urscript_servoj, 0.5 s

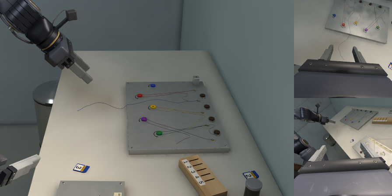R joints -6 16 -14 104 52 72 86, 437 -91 1013, 7 91 -42, 91 -23 -34, 110. L joints 109 24 112 132 91 -51 77, 401 362 913, 57 29 -77, 46 -89 0, 61. Torso joints 405. Camera 768 -531 1397, -18 84 -51, 97 22 3
servoj([-0.1074, 0.2767, -0.2452, 1.8130, 0.9159, 1.2629, 1.5022]) # right
rq_move(0) # right
servoj([1.8939, 0.4267, 1.9489, 2.3027, 1.5841, -0.8926, 1.3496]) # left
rq_move(113) # left
set_torso([0.405])

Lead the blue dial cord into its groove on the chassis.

servoj([-0.1076, 0.2758, -0.2452, 1.8137, 0.9157, 1.2629, 1.5023]) # right
servoj([1.5066, 0.4108, 1.4845, 2.1003, 1.8914, -0.9847, 1.2226]) # left
rq_move(189) # left
